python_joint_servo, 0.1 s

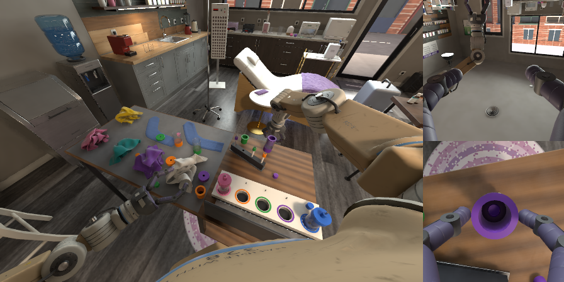R joints 81 35 -125 32 -52 12 -112, 489 -562 946, 16 -27 -95, -85 -53 1, 51, tips 0 -33 146, 0 34 146. L joints 40 38 -89 105 15 9 -46, 356 0 1076, 35 -94 0, 94 35 0, 69, tips 0 43 146, 0 -42 147. Torso joints 641. Base. Head -22 46. Camera 79 -11 1514, 65 -27 -71, -38 -93 1
right.servo_j([1.411, 0.616, -2.184, 0.562, -0.902, 0.211, -1.952])
right.gripper.move(0.051)
right.move_thumb(0.000, -0.033, 0.146)
right.move_index(0.000, 0.034, 0.146)
left.servo_j([0.692, 0.671, -1.559, 1.832, 0.259, 0.155, -0.801])
left.gripper.move(0.069)
left.move_thumb(0.000, 0.043, 0.146)
left.move_index(0.000, -0.042, 0.147)
torso.move(0.641)
base.move(0.000, 0.000, 0.000)
head.move(-0.385, 0.801)

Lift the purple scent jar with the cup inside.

right.servo_j([1.413, 0.619, -2.182, 0.567, -0.903, 0.208, -1.951])
right.gripper.move(0.060)
right.move_thumb(0.000, -0.038, 0.146)
right.move_index(0.000, 0.038, 0.146)
left.servo_j([0.691, 0.672, -1.559, 1.833, 0.259, 0.155, -0.802])
left.gripper.move(0.070)
left.move_thumb(0.000, 0.044, 0.146)
left.move_index(0.000, -0.043, 0.147)
